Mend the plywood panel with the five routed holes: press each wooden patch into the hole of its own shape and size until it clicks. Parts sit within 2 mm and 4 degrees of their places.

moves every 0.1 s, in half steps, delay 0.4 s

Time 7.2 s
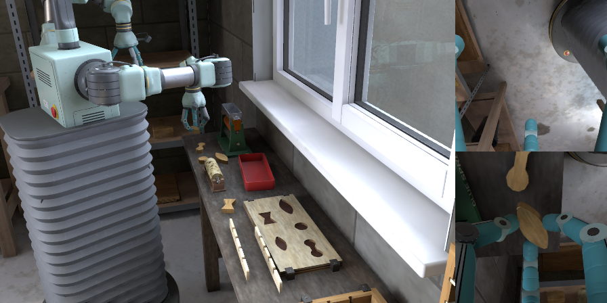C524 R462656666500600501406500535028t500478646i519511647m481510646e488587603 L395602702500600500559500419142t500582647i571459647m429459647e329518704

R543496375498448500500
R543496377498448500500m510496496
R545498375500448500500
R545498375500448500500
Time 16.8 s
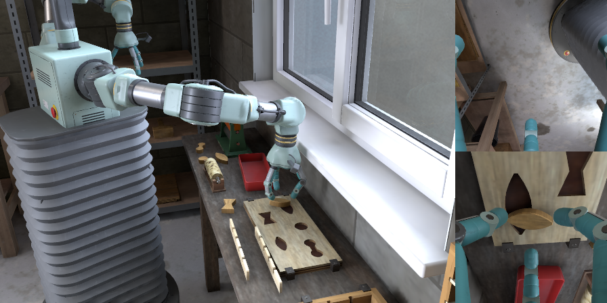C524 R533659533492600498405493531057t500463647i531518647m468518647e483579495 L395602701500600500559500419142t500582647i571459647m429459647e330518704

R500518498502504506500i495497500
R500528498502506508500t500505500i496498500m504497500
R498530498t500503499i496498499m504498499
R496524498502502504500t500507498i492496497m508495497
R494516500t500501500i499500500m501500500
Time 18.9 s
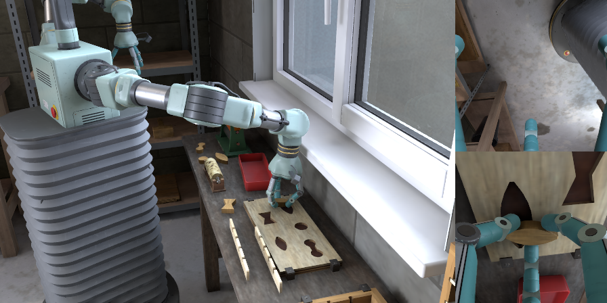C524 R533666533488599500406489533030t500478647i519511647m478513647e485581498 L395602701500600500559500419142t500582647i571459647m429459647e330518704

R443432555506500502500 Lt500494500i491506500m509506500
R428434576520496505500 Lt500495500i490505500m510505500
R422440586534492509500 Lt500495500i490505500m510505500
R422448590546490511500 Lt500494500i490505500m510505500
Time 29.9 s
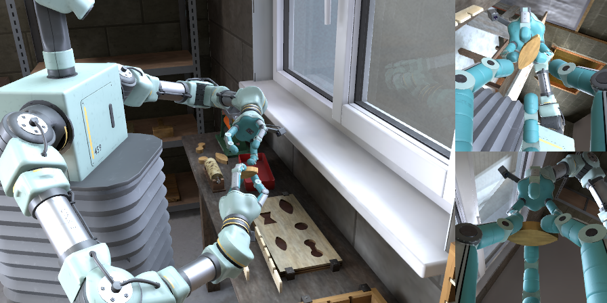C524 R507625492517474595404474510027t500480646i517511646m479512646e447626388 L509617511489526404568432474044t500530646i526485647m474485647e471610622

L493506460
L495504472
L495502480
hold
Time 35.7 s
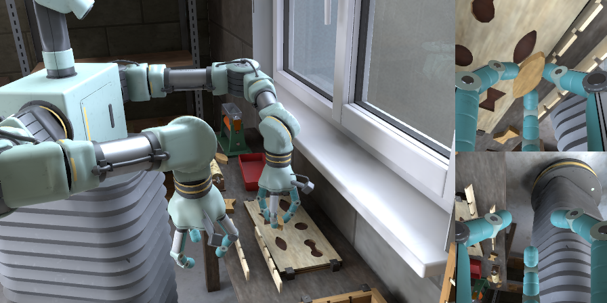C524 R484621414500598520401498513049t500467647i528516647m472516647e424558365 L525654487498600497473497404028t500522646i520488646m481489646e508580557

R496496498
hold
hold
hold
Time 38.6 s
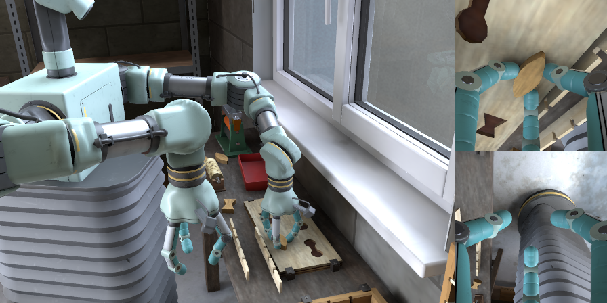C524 R482620408500600500401500510049t500467647i528516647m472516647e425552367 L527667486499600500472500404029t500522646i520488647m481489647e507587551

L500474504
L504472516i502499500m497499500
L509478528m499500500
L513490540
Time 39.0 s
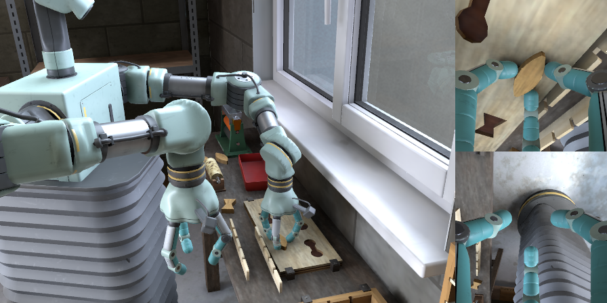C524 R482620408500600500401500510049t500467647i528516647m472516647e425552367 L527667486499600500472500404035t500526646i523487646m478487647e507587551

L515500542t500501501
L511512530
L504520514
R498498502 L500524504
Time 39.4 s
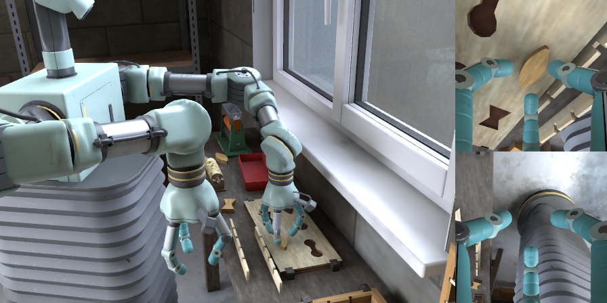C524 R482620408500600500401500510049t500467647i528516647m472516647e425552367 L528663488500600500472500404044t500529646i526485646m474485647e508584553

L498526504
L500526506
hold
L500522508t500504502
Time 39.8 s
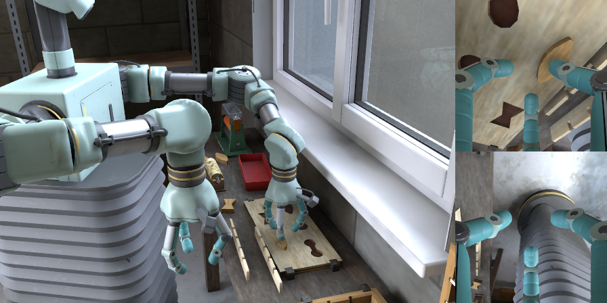C524 R482620408500600500401500510049t500467647i528516647m472516647e425552367 L530664493499600500472499404044t500530647i526485646m474485647e508585557

hold
L500522508t500504503
L500518508t500508503i502499500m498499500
L500502508t500509503
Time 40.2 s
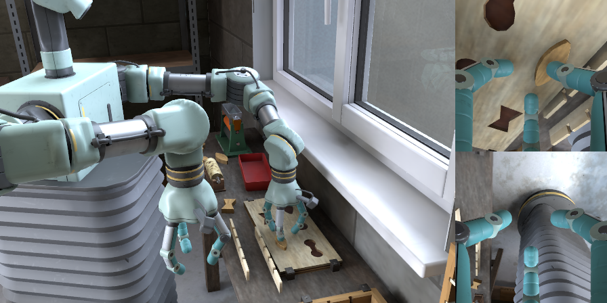C524 R481620408500600500401500511049t500467647i528516647m472516647e425552367 L530665492499600498472498404043t500527645i526485646m474485647e507586557

L496484510t500509503m498499500
L485474524506486498500t500508503
L467468545504470498500
L446474573502450498500t500498499
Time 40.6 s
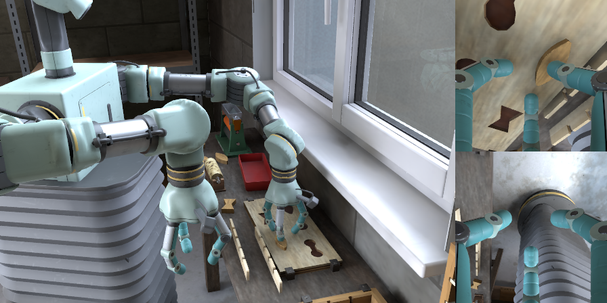C524 R482620408500600500401500510049t500467647i528516647m472516647e426552367 L530665493499600497472497404045t500529645i527484646m473485647e507586558

L432482594500438500500t500496498
L427492604500430500500
L427496606500428500500t500498499
L427498606500428500500t500499500
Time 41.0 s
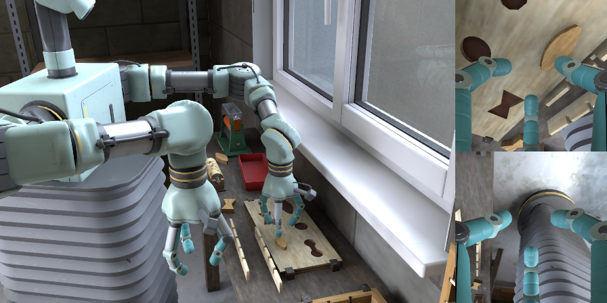C524 R482620408500600500401500510049t500467647i528516647m472516647e425552367 L527662498500600500483500402052t500537648i528484647m472484647e507583562

L427498606500428502500
L427500604500428502500
L429502598502430502500
L436504588502438500500
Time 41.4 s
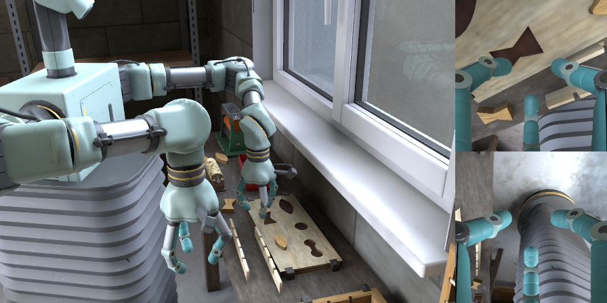C524 R482620408500600500401500510049t500467647i528516647m472516647e425552367 L514660516501600499525499403049t500533646i528484646m472484647e504583581

L448508573502450500500
L463512553500464500500
L475516533500478502500
L486512516
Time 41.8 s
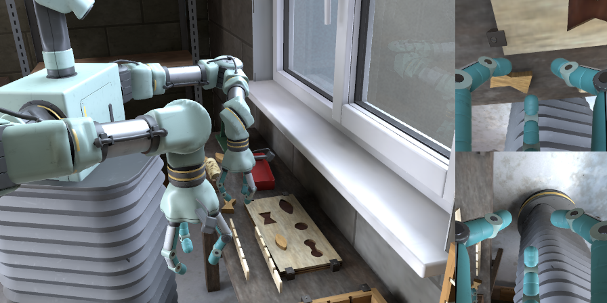C524 R482620408500600500401500510049t500467647i528516647m472516647e425552367 L502661534500600500564500423049t500533647i528484646m472484647e496586601

hold
hold
hold
hold
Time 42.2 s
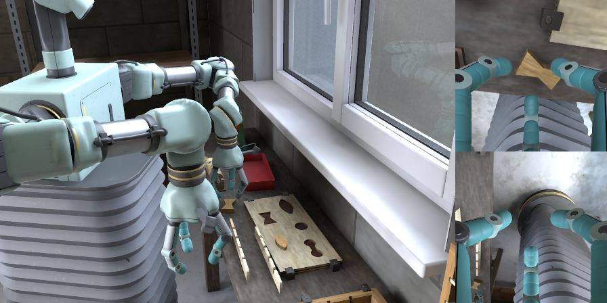C524 R482620408500600500401500510049t500467647i528516647m472516647e425552367 L495663543500600500579500439049t500533647i528484646m472484647e488589611

hold
hold
L500498498
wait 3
L498510500500496498500t500496500i497502500m504502500
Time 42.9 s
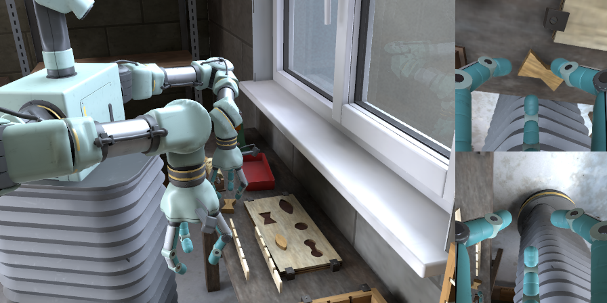C524 R482620408500600500401500510049t500467647i528516647m472516647e425552367 L495664544500600500579500439049t500533647i528484646m472484647e488590612

L496522500t500495500i496502500m505502500
L496530500500496500500t500495500i496502500m505502500
L498526500500498500500t500495500i496502500m505503500
L498520500t500495500i496502500m504503500
L498514500t500495500i496502500m504503500
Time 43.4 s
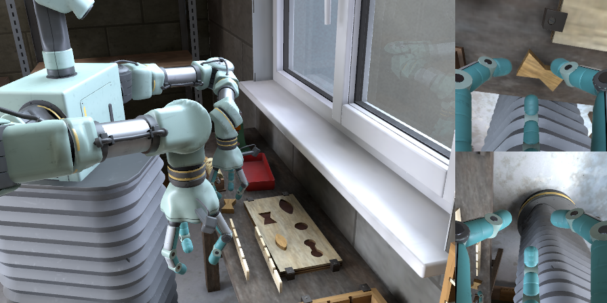C524 R482620408500600500401500510049t500467647i528516647m472516647e425552367 L495664543500600500579500439048t500532647i528484646m472484647e488590612

Lt500495500i496502500m505503500
Lt500495500i496503500m505503500
Lt500495500i496503500m505503500
Lt500499500i496503500m501500500
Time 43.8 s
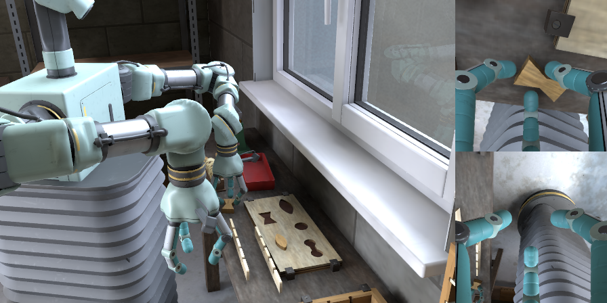C524 R482620408500600500401500510049t500467647i528516647m472516647e425552367 L495669543500600500581500441035t500525647i523487647m478487647e488593611

Lt500498499i497501499m504502498
Lt500493497i491505496m510506495
Lt500490495i489506494m513508493
L498496500
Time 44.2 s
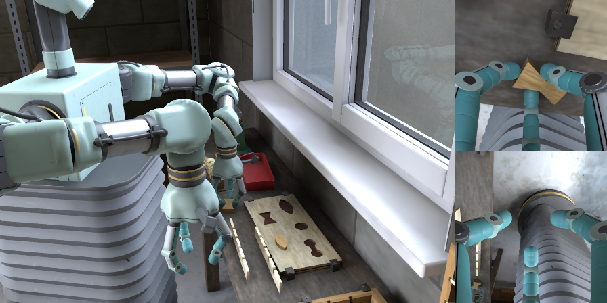C524 R482620408500600500401500510049t500467647i528516647m472516647e425552367 L495670543500600500581500441025t500520647i519489647m483490647e488594611

L500482500500498500500t500491496
L504464496500494500500
L523452479500488500500
L543452461500480500500i490506495
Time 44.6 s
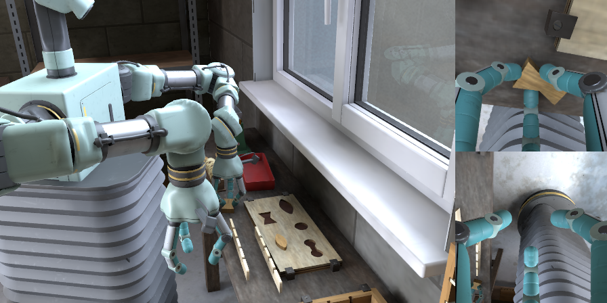C524 R482620408500600500401500510049t500467647i528516647m472516647e425552367 L495670543500600500581500441022t500519646i517490646m484490647e488594611

L565464442500474500500
L576478434500472500500
L578492432500472500500
L572498434500474500500
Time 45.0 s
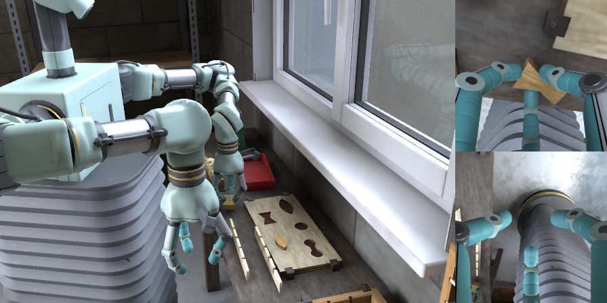C524 R482620408500600500401500510049t500467647i528516647m472516647e425552367 L496666542500600500583500444022t500519646i517490646m484490646e489591610

L561502444500478500500
L551504455500482498500
L535508469498486498500
L522510481
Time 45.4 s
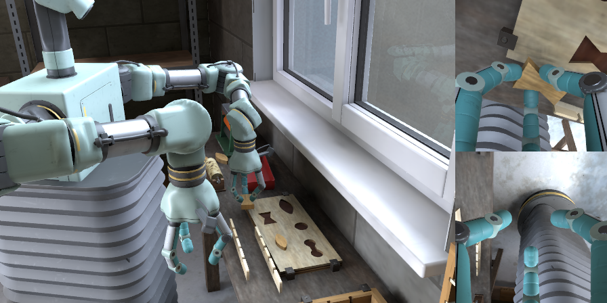C524 R482620408500600500401500510049t500467647i528516647m472516647e425552367 L509661531500600500591500458022t500519646i517490646m484491646e496590599

L510508492
hold
hold
hold
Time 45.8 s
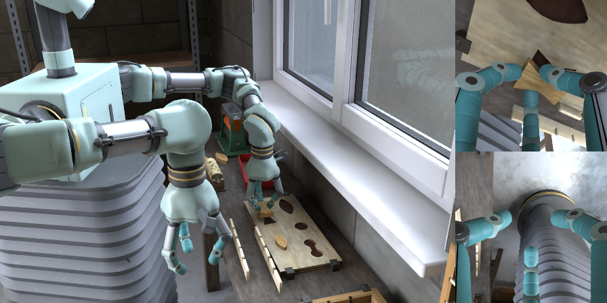C524 R482620408500600500401500510049t500467647i528516647m472516647e425552367 L519662522500600500595500469022t500519646i517490646m484491646e501592589

L498502502m511508494
L498506502
L498510502500498500500
L498510502
L498510502
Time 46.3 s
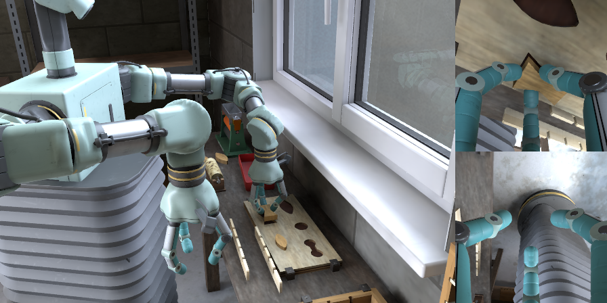C524 R482620408500600500401500510049t500467647i528516647m472516647e425552367 L521664521500600500596500471022t500519646i517490646m484491646e501593587

L500510502
hold
hold
hold
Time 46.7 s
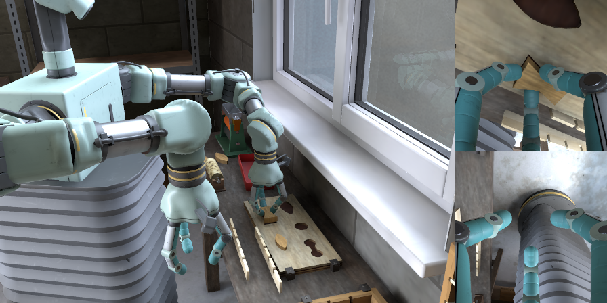C524 R482620408500600500401500510049t500467647i528516647m472516647e425552367 L521665521500600500596500471022t500519646i517490646m484491646e501594587

L498500502t500493497i492504496m508507496
Lt500498499i497502499m503502499
Lt500501500i501500500m499500500
Lt500502500i502499500m498499500
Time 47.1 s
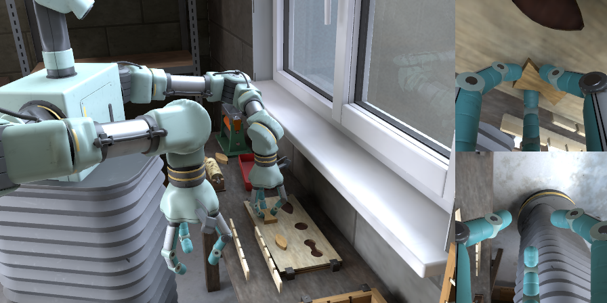C524 R482620408500600500401500510049t500467647i528516647m472516647e425552367 L521667521500600500596500471022t500519646i517490646m484491646e501595587

L498498500t500503500i503498500m497498500
L498494500t500504500i503498500m496498500
L498486500t500504500i503498500m495497500
L496476500t500503500
L490474498t500502500
L480480497
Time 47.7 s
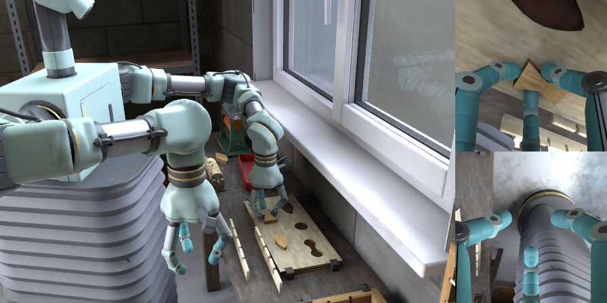C524 R482620408500600500401500510049t500467647i528516647m472516647e425552367 L521667521500600500596500471028t500522646i520489646m482489646e501595587

L472492493
L470502491
L478512493
L488520496
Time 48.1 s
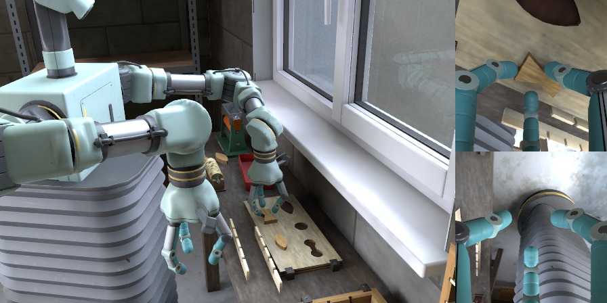C524 R482620408500600500401500510049t500467647i528516647m472516647e425552367 L520664520500600500596500471036t500526646i522487646m477487647e501593587

L496524500
L496526502
L494526502t500502502
Lt500504503
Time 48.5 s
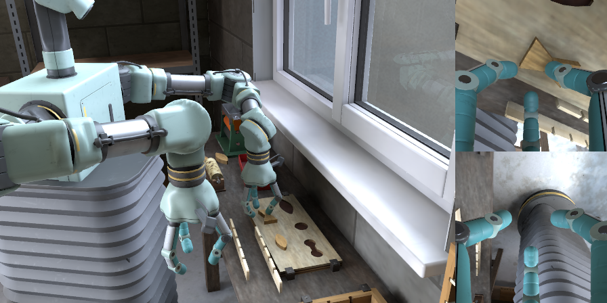C524 R482620408500600500401500510049t500467647i528516647m472516647e425552367 L516665519500600500596500471036t500526646i522487646m477487647e501594587

hold
Lt500506504
Lt500507504
L490520504t500514505i505497500m496498500
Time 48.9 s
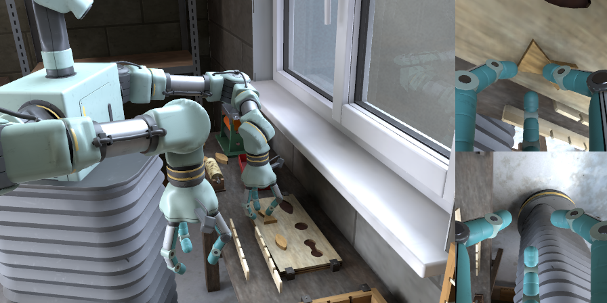C524 R482620408500600500401500510049t500467647i528516647m472516647e425552367 L517665518503600499596497472034t500522644i522487646m477487647e501595587

L490504504t500522504i510494500m491495500
L490484504t500525504i509495500
L492458512502490506500t500524503
L491436524500478504500t500516501
L474434559500462502500t500496499
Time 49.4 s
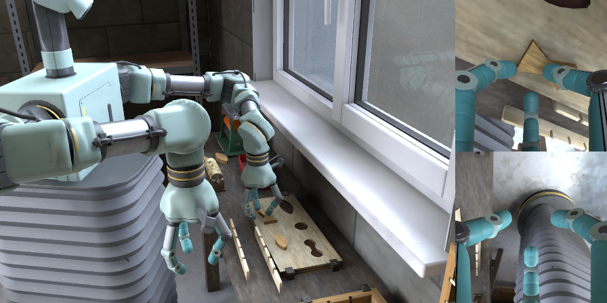C524 R482620408500600500401500510049t500467647i528516647m472516647e425552367 L517665518503600499596497472038t500524644i524486646m475486647e501595587

L458448591500452500500t500489499
L449470615500446500500t500489499
L447484621500444500500
L447496623500444502500
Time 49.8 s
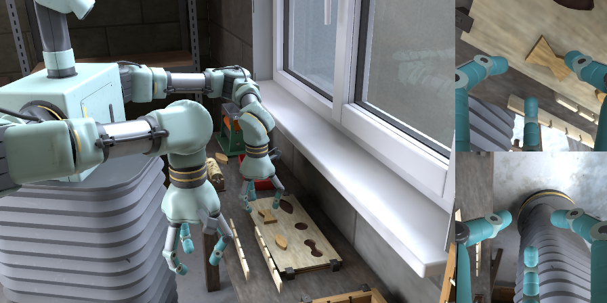C524 R482620408500600500401500510049t500467647i528516647m472516647e425552367 L515658521500600500598500480066t500549648i532482646m468482647e501592589

L447498621500444502500
L447498619500444502500
L445498619502444500500
L447498621502444500500
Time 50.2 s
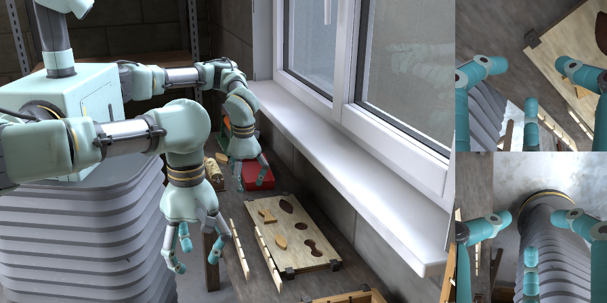C524 R482620408500600500401500510049t500467647i528516647m472516647e425552367 L506653541501600500599499513058t500537647i532482646m468482647e492589607

L447498621502444500500
L447498621500444500500
L447498619500444500500
L447498619500444500500
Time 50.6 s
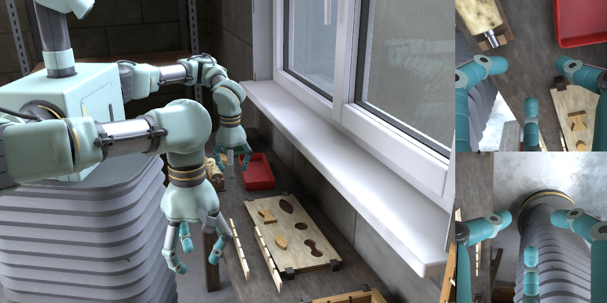C524 R482620408500600500401500510049t500467647i528516647m472516647e425552367 L497653562500600500589500546058t500537647i532482646m468482647e474589626

L447498619500444502500
L445498619500444502500
L447500619502444500500e375470521
L447508617502444500500
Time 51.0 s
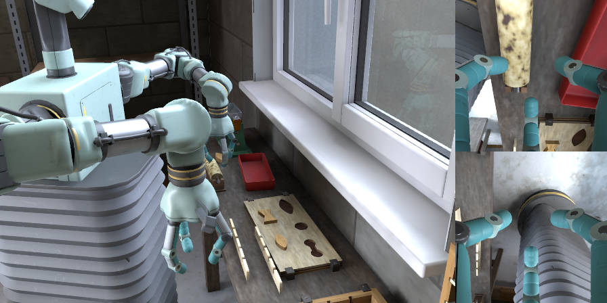C524 R482620408500600500401500510049t500467647i528516647m472516647e425552367 L488653584500600500567500574058t500537647i532482646m468482647e450585640

L451516609500446500500
L458530591500452500500
L470540569500460500500
L481546541502472500500
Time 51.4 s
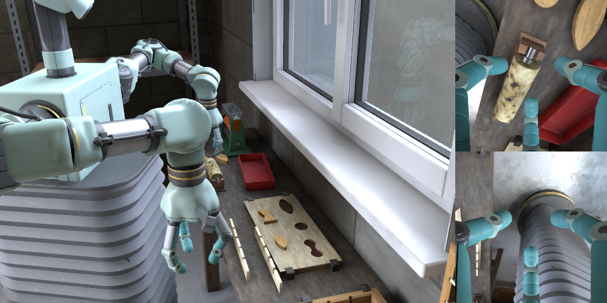C524 R482620408500600500401500510049t500467647i528516647m472516647e425552367 L478653606500600500537500593058t500537647i532482646m468482647e426578647

L491540520502482500500
L496524504
L498510500
L498500498500500500500
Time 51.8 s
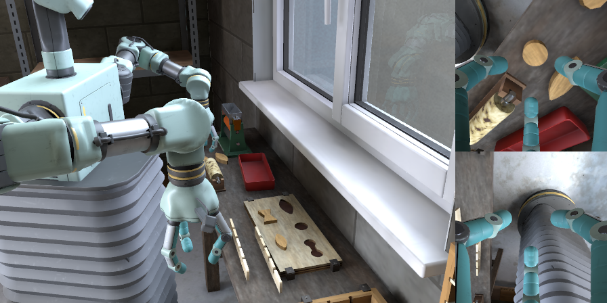C524 R482620408500600500401500511049t500467647i528516647m472516647e425552367 L471659622500600499509501600058t500537647i532482646m468482647e411575647

hold
hold
hold
hold
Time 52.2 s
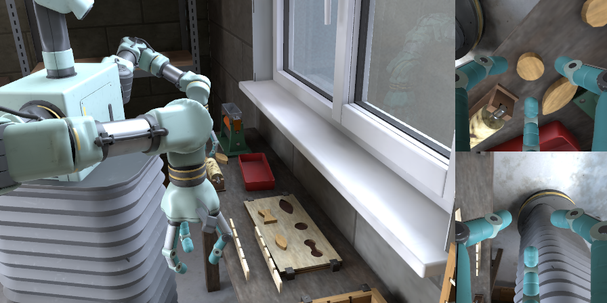C524 R482620408500600500401500510049t500467647i528516647m472516647e426552367 L471664623500600500503500600058t500537647i532482646m468482647e411576647

L498496498
hold
L498496498
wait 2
L498510498t500495500i496502500m504502500
L498520498
L498526498t500495500i496502500m504503500
L498524498t500495500i496502500m504503500
L498520500t500495500i496502500m504502500
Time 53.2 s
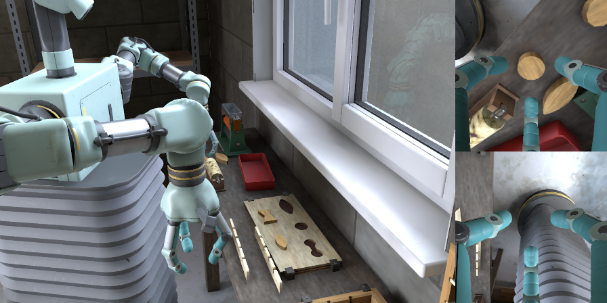C524 R482620408500600500401500510049t500467647i528516647m472516647e425552367 L471664623500600500503500600058t500537647i532482646m468482647e411576647

L498514500t500495500i496502500m504502500
L498508500t500495500i496502500m504502500
Lt500495500i496502500m504502500
Lt500495500i496502500m504502500
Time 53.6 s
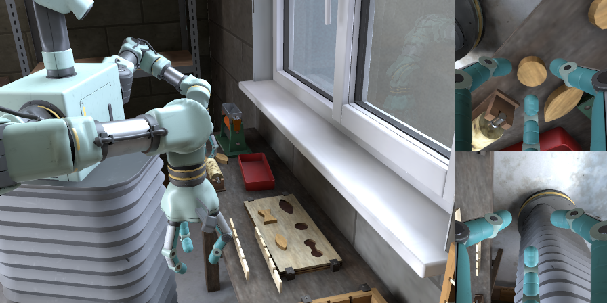C524 R482620408500600500401500510049t500467647i528516647m472516647e425552367 L471668623500600500503500600047t500531647i528484646m472484647e413577647

Lt500495500i496503500m504502500
Lt500498499i498501499m502501499
Lt500494497i493504497m507505497
Lt500490495i488507494m512508494
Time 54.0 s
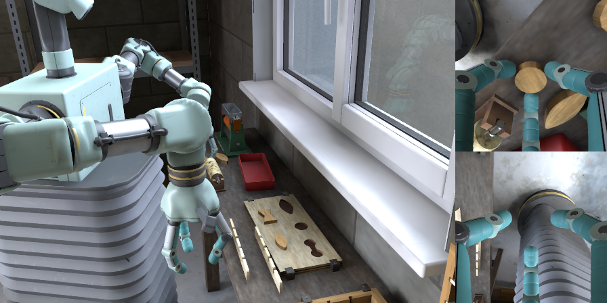C524 R482620408500600500401500510049t500467647i528516647m472516647e425552367 L471670623500600500503500600036t500525647i523486646m477487647e414577647

L498494498t500489495i486508493m514508493
L498474498i487508494
L500448496e478498501
L506418486
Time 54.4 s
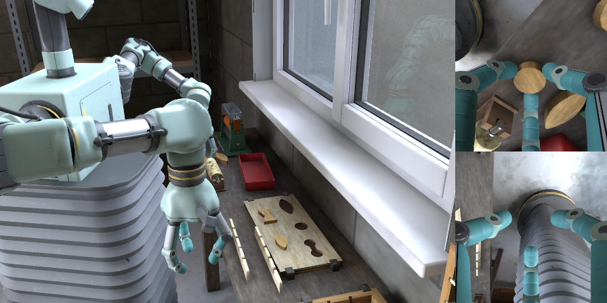C524 R482620408500600500401500510049t500467647i528516647m472516647e425552367 L471670623500600500503500600032t500522646i521487646m479488647e414577647

L515400470
L530406441
L544426417
L557454394
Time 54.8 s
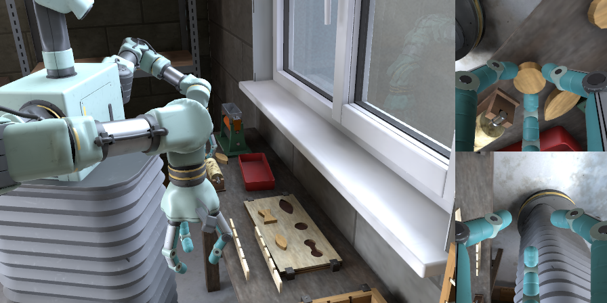C524 R482620408500600500401500510049t500467647i528516647m472516647e426552367 L471665623500600500503500600030t500522646i521488646m480488646e413577647

L561476386
L563490382
L563494382
L563496380
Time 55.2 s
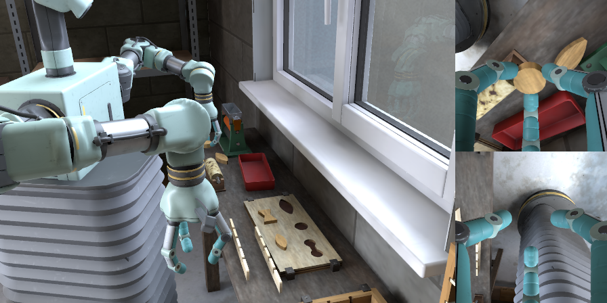C524 R482620408500600500401500510049t500467647i528516647m472516647e426552367 L477650612500600500503500600030t500522646i521488646m480488646e416576647

L563498380
L561498382
L563498382
L561496382
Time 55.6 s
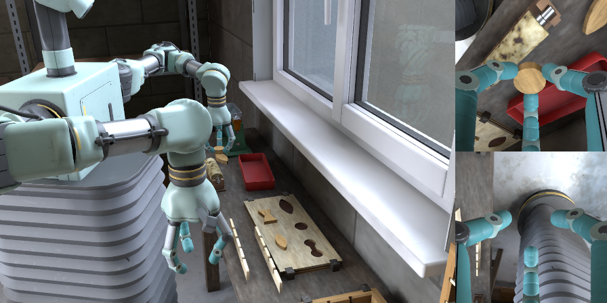C524 R482620408500600500401500510049t500467647i528516647m472516647e426552367 L489648591500600500503500600030t500522646i521488646m480488646e439581644

L563498382
L561498382e608510403
L563498382
L561496382
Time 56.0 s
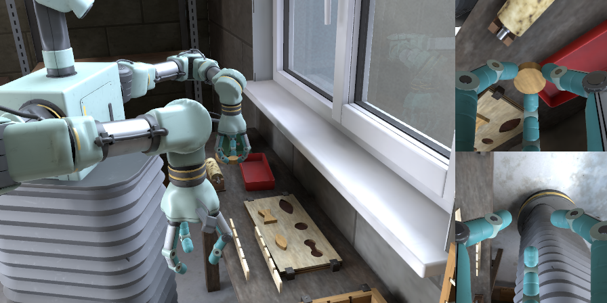C524 R482620408500600500401500510049t500467647i528516647m472516647e425552367 L500648570499600500503500600030t500522646i521488646m480488646e464587633

L563496382
L561498384
L563498384
L563500384
